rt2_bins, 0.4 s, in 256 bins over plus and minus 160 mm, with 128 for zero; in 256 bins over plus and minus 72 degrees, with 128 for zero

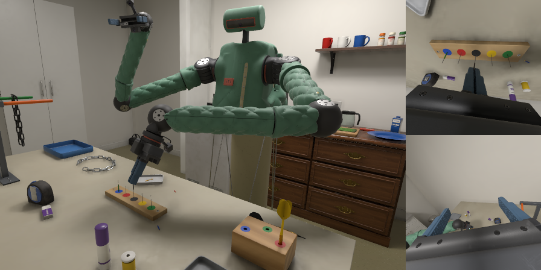R 676 -255 1421, 89 42 -17, 42 -91 -7, 110. L 918 34 900, 48 -15 -87, 31 95 0, 2. Camera 1362 573 1210, -81 -53 -24, -55 84 2

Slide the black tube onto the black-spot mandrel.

0 128 128 128 128 128 128 0 128 129 119 128 128 128 255
